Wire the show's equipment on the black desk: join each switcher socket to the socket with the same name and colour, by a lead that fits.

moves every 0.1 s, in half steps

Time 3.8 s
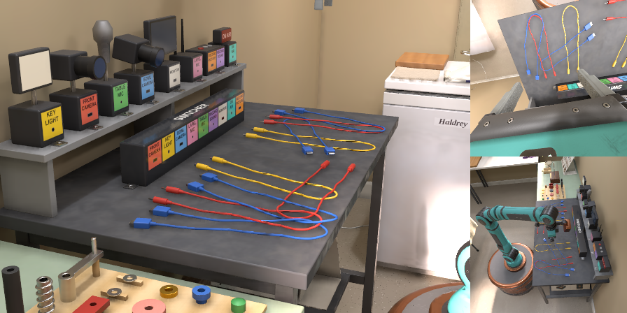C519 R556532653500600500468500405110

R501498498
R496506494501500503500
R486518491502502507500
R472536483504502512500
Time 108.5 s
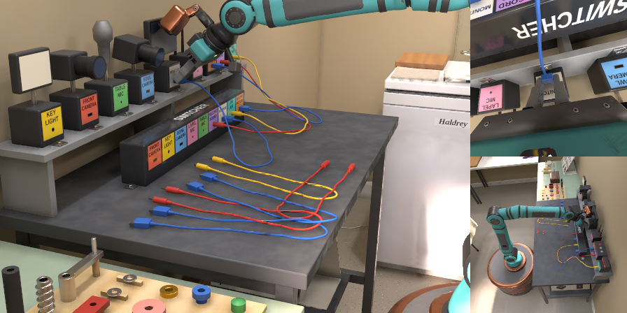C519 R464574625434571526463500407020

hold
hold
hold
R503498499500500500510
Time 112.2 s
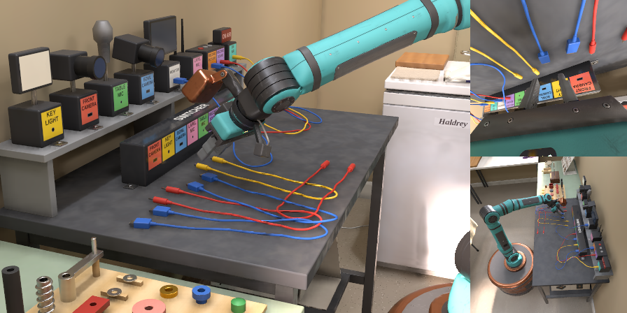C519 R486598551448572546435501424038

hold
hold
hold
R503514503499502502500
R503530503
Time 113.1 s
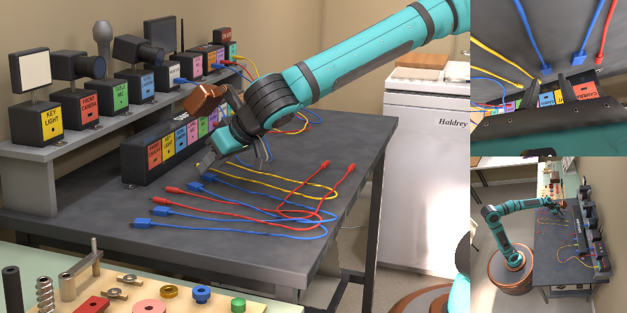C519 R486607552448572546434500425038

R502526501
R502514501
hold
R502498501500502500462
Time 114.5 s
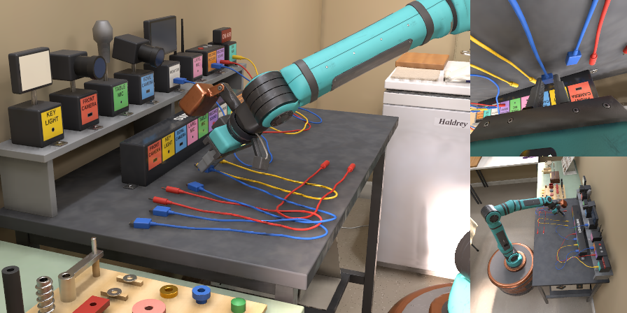C519 R483603550445572542440501420020

R415468465501446503500
R418484479499458502500
R431496496499474502500
R458498504
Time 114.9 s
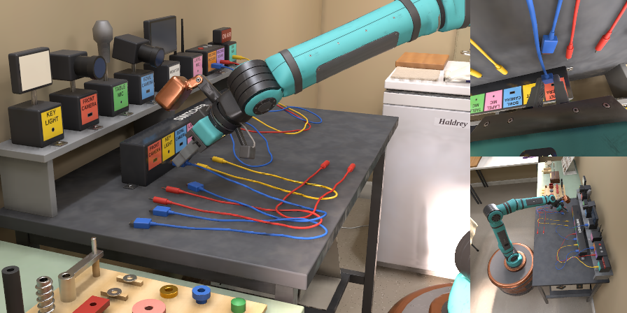C519 R470600546436572527462501408020

R479498505
hold
hold
hold
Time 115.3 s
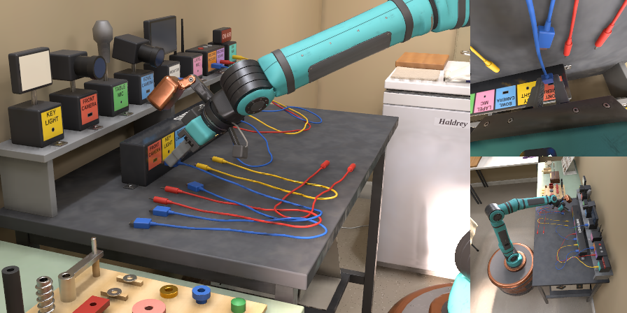C519 R468600546435571526463500407020

hold
R501498503
R497498503
R492498504
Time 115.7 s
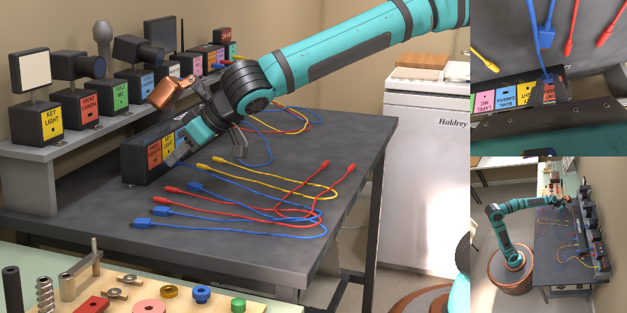C519 R467600546435571526463500407020

R490498505
R490498505
R490498505499500502500
R490498505
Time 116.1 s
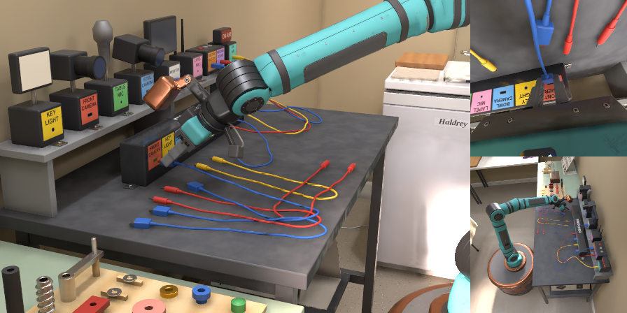C519 R465600547435571526463500407020

R490498505
R490496505
R490496505
R492496505
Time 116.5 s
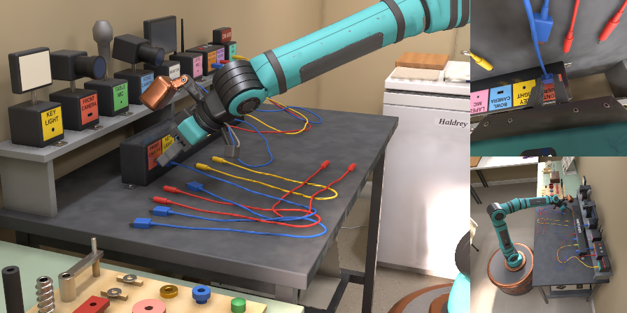C519 R463600547434571526463500407020

R492498505
R492498505
R489500507
R489500507
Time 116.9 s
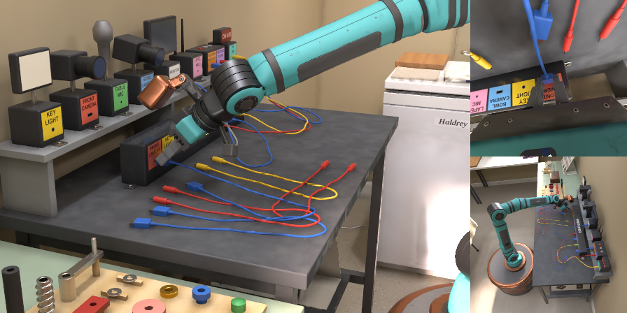C519 R463600548435572526463500407020

R487500506
R487500506
R485500507
R485502507
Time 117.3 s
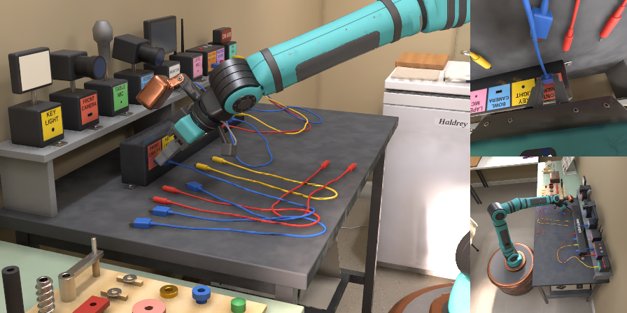C519 R462600548435572526463500407020

R485502507
hold
hold
R499500502
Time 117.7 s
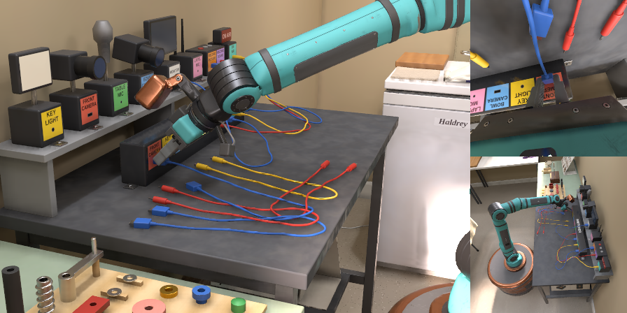C519 R461600548435572526463500407020

R504498501
R504498500
hold
hold
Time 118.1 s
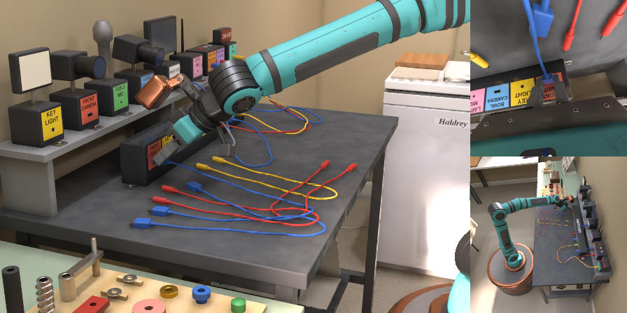C519 R461600548434571525464500407020

R504498501500500500510
hold
hold
hold
R509488499500502500500
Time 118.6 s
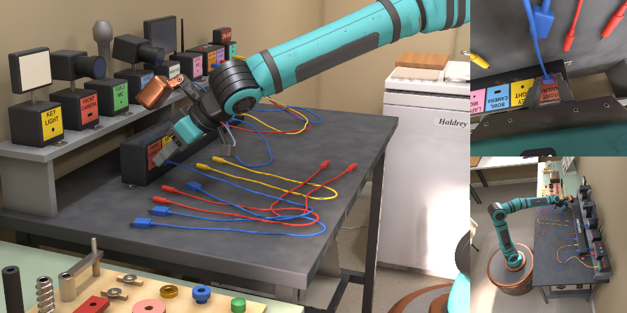C519 R462600548434571525464500407030

R517472495
R530448488501508503500
R546426479500518504500
R554428464504532508503
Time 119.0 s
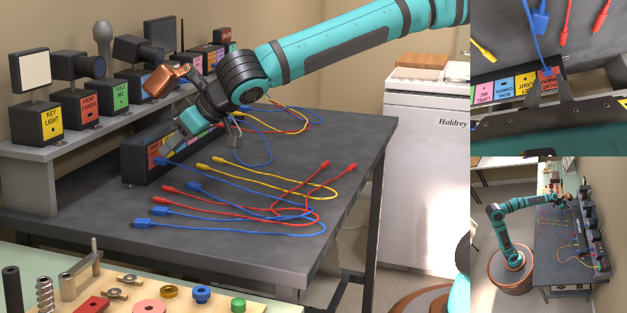C519 R466593546435570529459500409030

R552448451507552511500
R544484439510564512500
R534520438512568515500
R524542447510558512500
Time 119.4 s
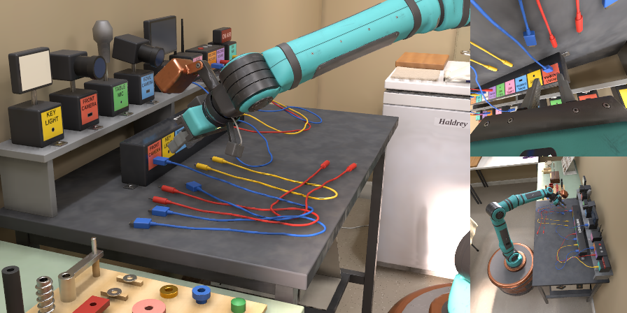C519 R473591537444564552432500427033

R517552466507540509500
R508544484
R506528496502510501500
R504512500
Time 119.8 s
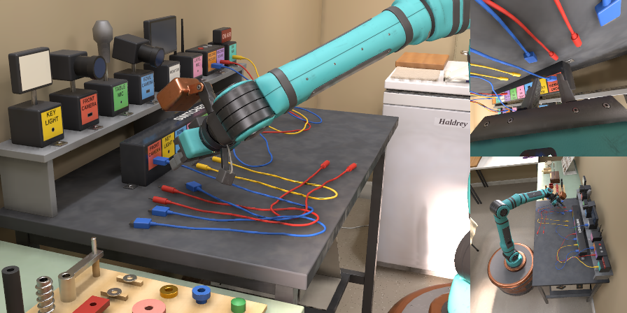C519 R474597534450561561423499437033

hold
hold
hold
R501514503
R501530503500502500500
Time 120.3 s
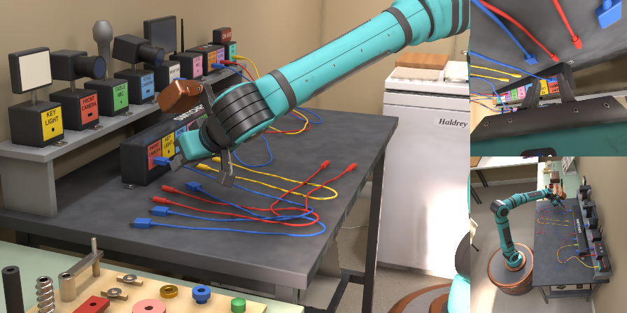C519 R474598533450561561422500437033

R505544508
R514546514
R528536523500502500500
R536526528
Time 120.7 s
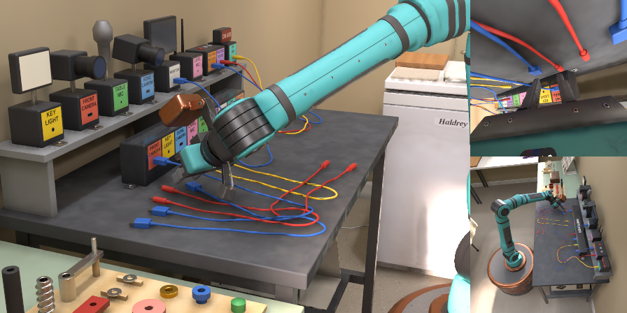C519 R476605535451561562422500438033

R532524524
R522526516
R510522508
hold
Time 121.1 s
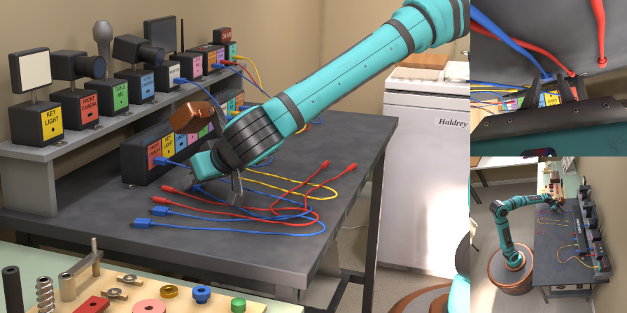C519 R479610538451561562421500438033

hold
hold
R502496501500500500467
hold
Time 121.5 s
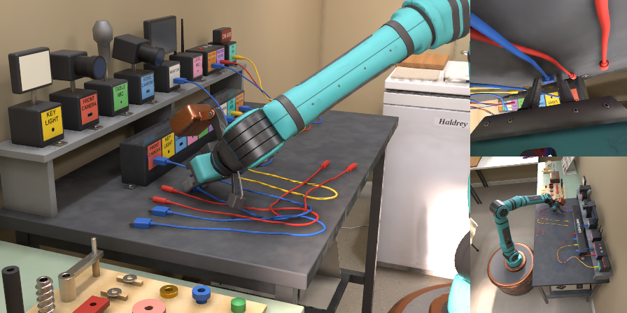C519 R480610538451561562421500438020

hold
hold
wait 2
R498482495499498502500
R491462488501496503500
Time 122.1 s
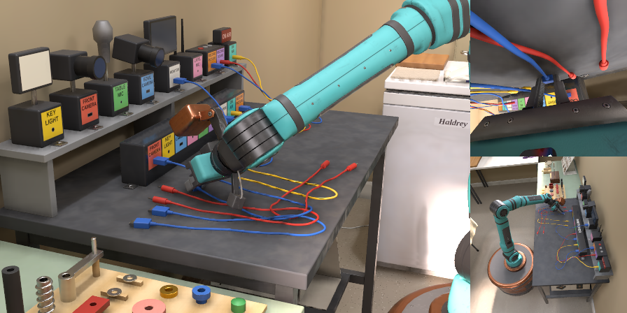C519 R479610538451561562421500438020

R482434479501492503500
R474414473503488503500
R457398473506480507500
R440394478509472510500
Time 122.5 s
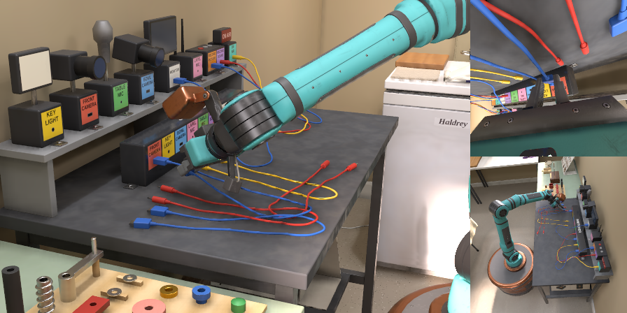C519 R475599534447560560425500434020

R418396487512464513500
R401402498513456517500
R387412507514448520500
R382422514513446522500
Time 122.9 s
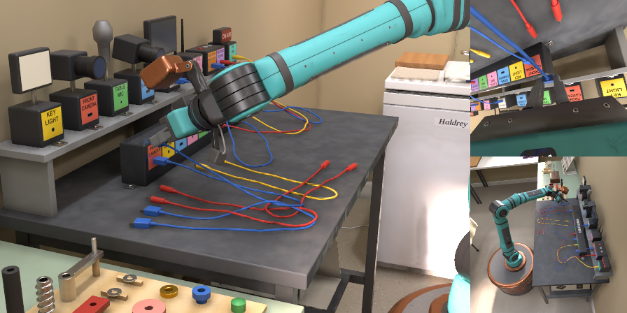C519 R461584533431552551441500419020

R387438518510452521500
R396456522506462517500
R415476522504474512500
R435490521
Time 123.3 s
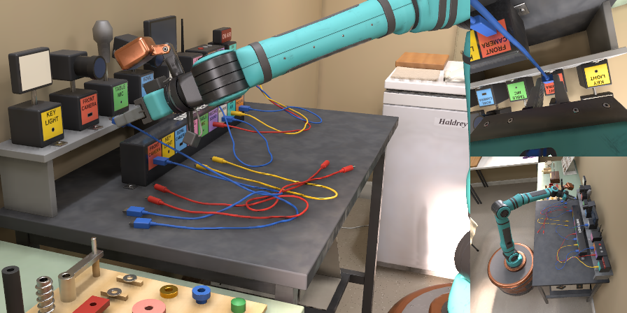C519 R443575536417543535461500408020

R463496514
R482496508
hold
hold
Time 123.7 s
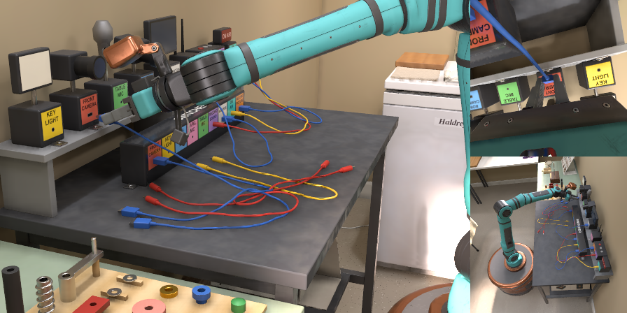C519 R438575537415541533464500407020

hold
hold
R499498504500500500506
R494498504
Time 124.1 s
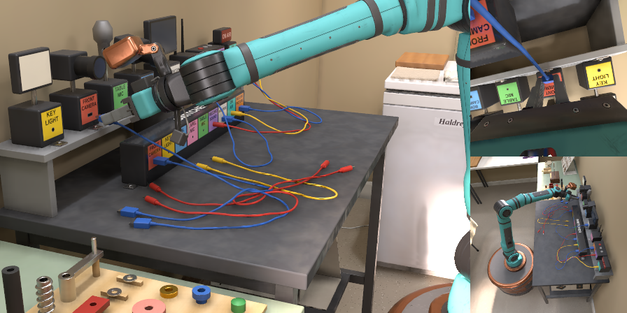C519 R438575537415541533464500407020

R489498507
R489498507
R489498507500500500506
R489496507
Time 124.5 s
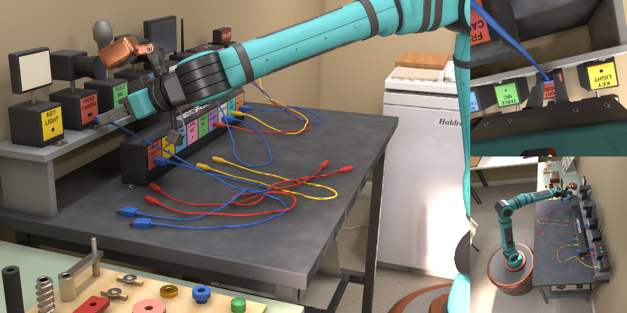C519 R436576538415541533464500407020

R490496505
R492496505
R493496506
R494494504
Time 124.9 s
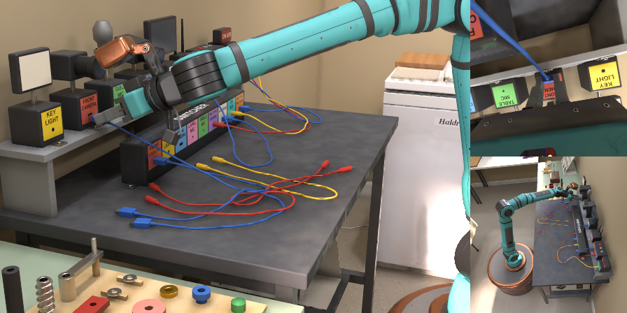C519 R434576539415541533464500407020

R496492505
R497490503500500500506
R497488503
R497486503
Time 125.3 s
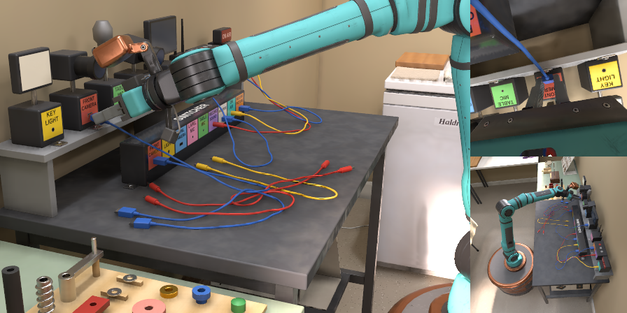C519 R434575539416542533464500407020

R497484503
R497484503
hold
hold
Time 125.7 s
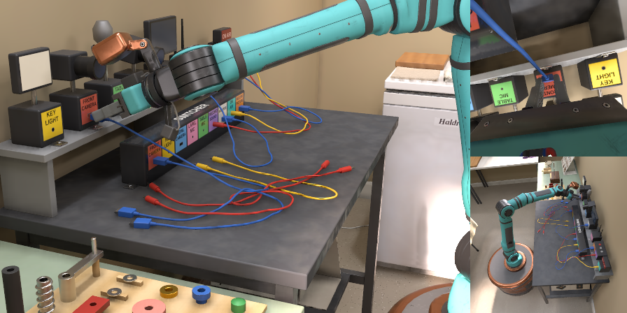C519 R434574539416543533463500407020

hold
R499494504
hold
hold
R497490503
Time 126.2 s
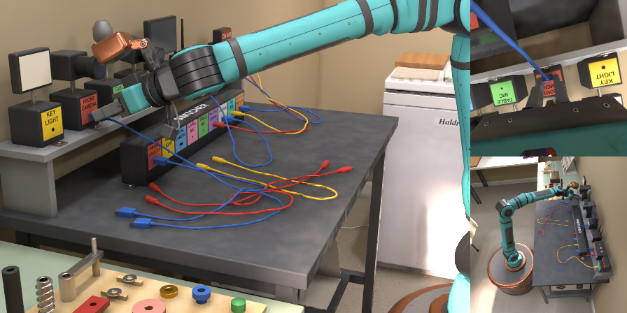C519 R433574539416542533464500407020

R496488505
hold
hold
hold
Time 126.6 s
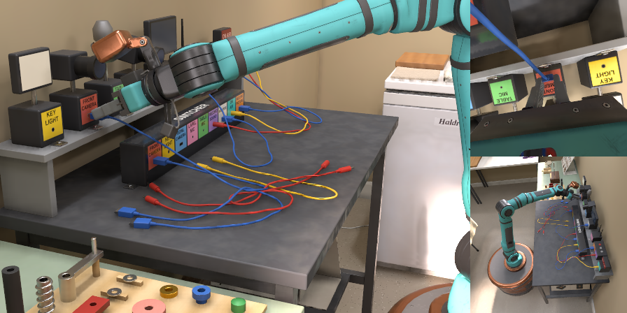C519 R433573539416543533464500407020

hold
hold
R497494503501500503490
hold
hold
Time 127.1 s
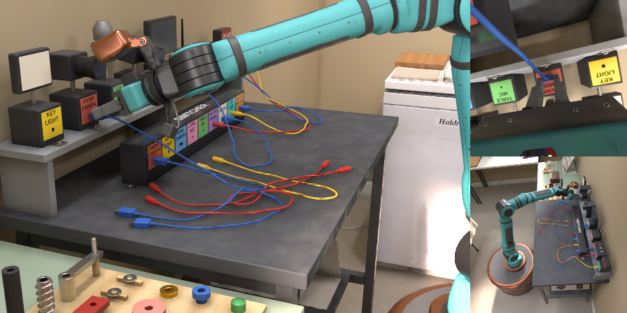C519 R433573539416542533464500407020

R494494504
R492494505
R489494507
R488496509
R486496508
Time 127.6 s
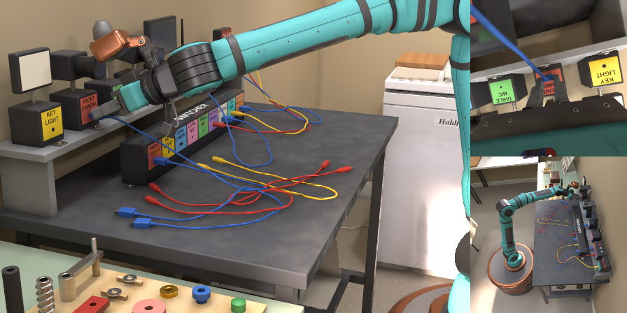C519 R433573539416543533463500407020

R486496508
R485496507
hold
hold
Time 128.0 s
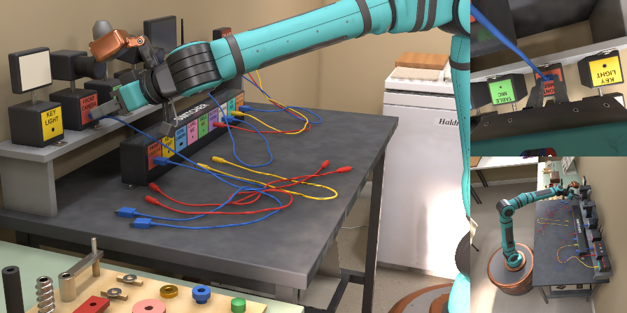C519 R432573540416543533463500407020

R486496508
hold
hold
hold
R499496504
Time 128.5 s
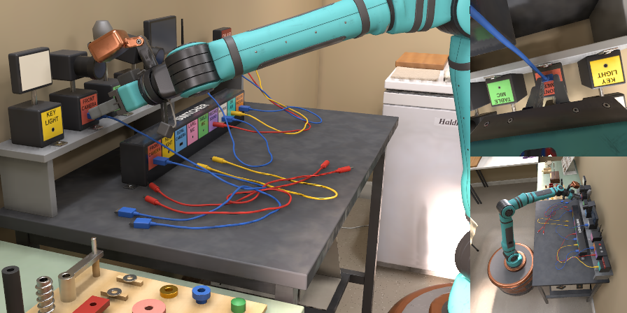C519 R432573540416543533464500407020

R504494501
hold
hold
R504494501
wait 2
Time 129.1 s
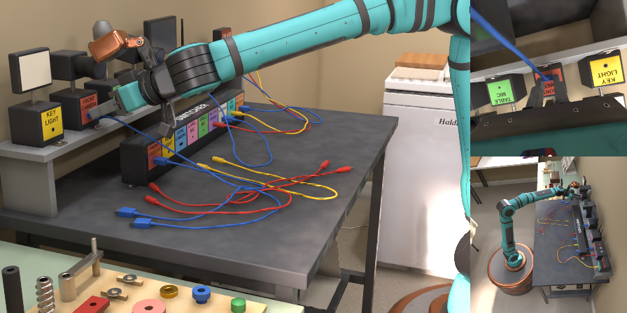C519 R432573540416542533464500407020

R504494501499500502510
hold
hold
hold
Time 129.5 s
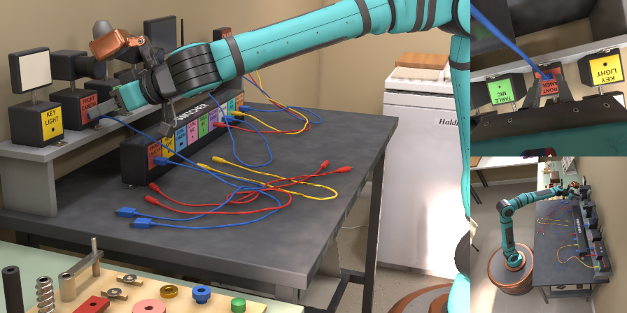C519 R432573540415542533464500407030

R511494498
R529488491
R552486481499506497493
R574490467496514492500
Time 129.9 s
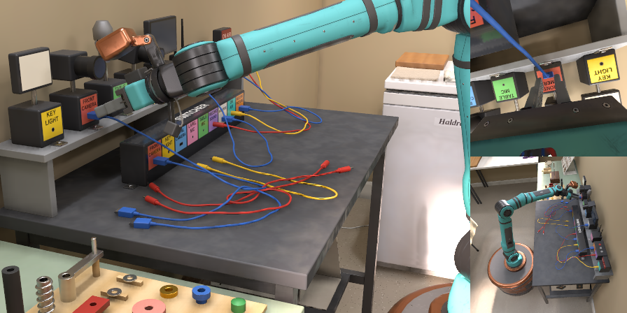C519 R436572538416542534462500407023

R587504455493530485500
R595522445487544476500
R593544443483556470500
R592562446478564468500
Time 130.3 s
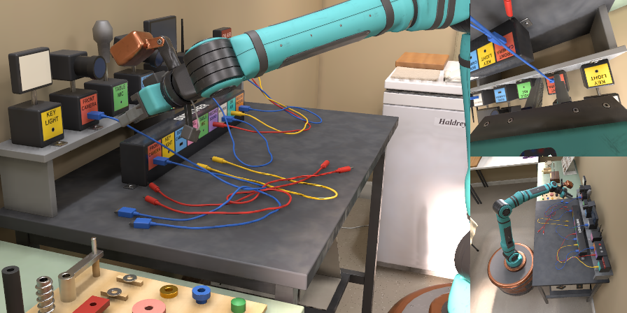C519 R451576530431554548442499418023

R581578459477562470500
R569588481477556475500
R551594502482544480500
R535592521486532486500
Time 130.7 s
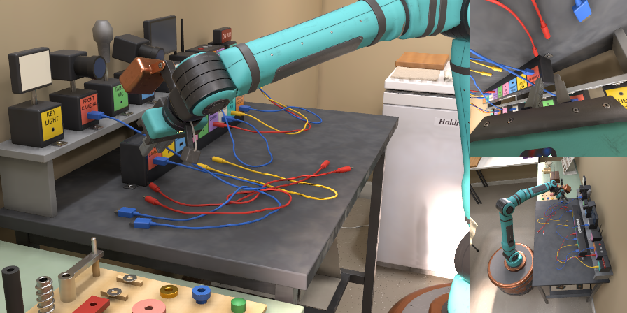C519 R461590526455568558421500439023

R523584530491522490500
R515570529494516493500
R511552523495510496500
hold
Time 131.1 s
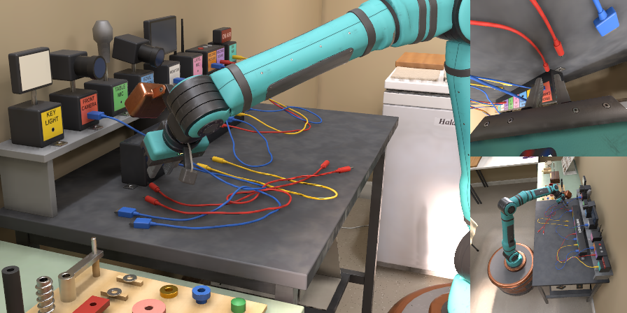C519 R463601530462572559416500446023

hold
hold
hold
R496508511496502499500
R490518522491504495500
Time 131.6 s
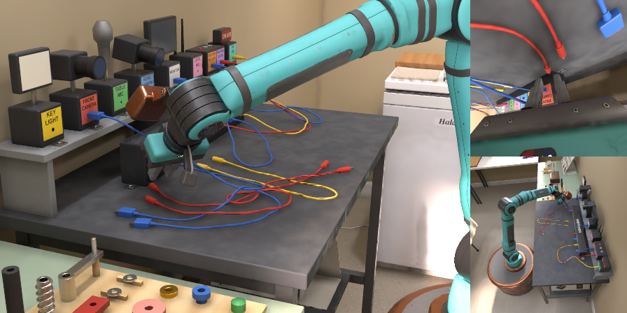C519 R463602531463572559416500446023

R485530531489504494500
R484534532489504494500
R487534525
R491532520
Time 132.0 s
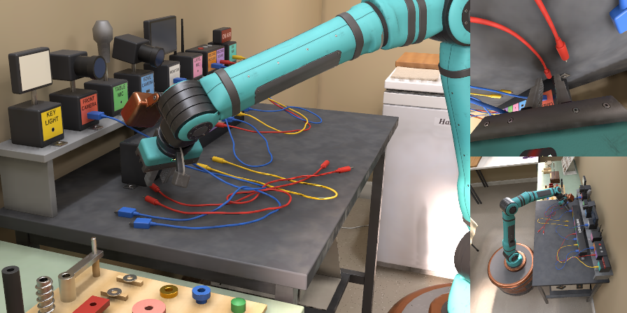C519 R460607536466576555415500448023

hold
R500510506
hold
R502498501
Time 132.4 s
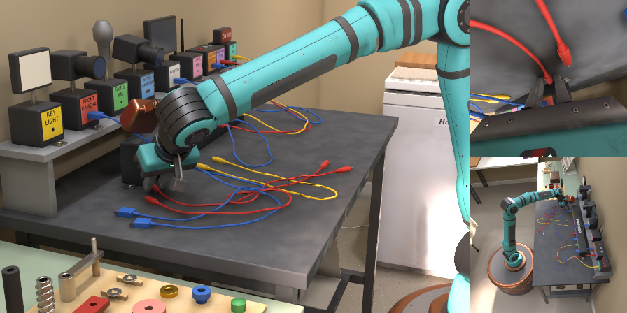C519 R459611537467577555414500448023

R502498501500500500477
hold
hold
hold
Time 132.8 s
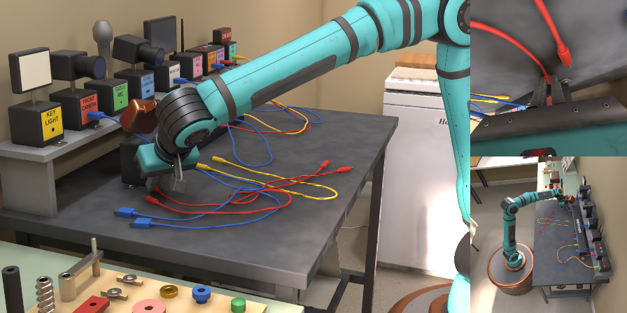C519 R459611537467576555414500448010

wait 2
R509484486
R517470472498498499500
R528454453500496500500
R534444442500494500500
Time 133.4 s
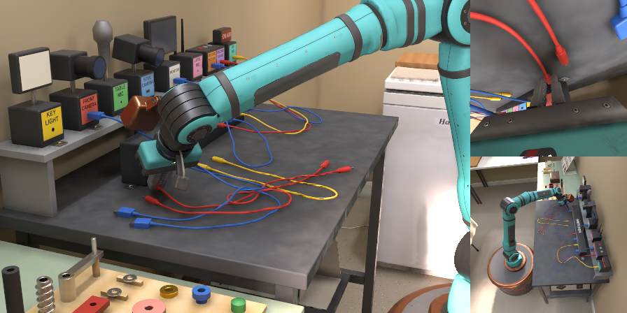C519 R461607533466577555415500447010

R539438435500494500500
R541432436500492500500
R549422454500488500500
R556414480500482500500
